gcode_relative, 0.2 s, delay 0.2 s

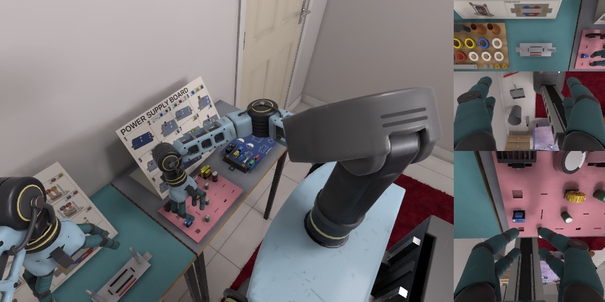R 401 -21 88, -32 -1 -95, 1 -100 1, 30, tips 19 -23 132, 19 23 131, -19 23 131, -19 -23 131. L 383 283 319, 0 0 -100, 0 -100 0, 112, tips 19 66 131, 19 -66 131, -19 -66 131, -19 66 131. Base. Camera 70 247 814, 41 -55 -73, -79 -61 2

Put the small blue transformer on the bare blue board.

T1 G91 G1 X-0.4 Y1.4 Z-2.8 A0.0 B0.0 C0.0 S29.7
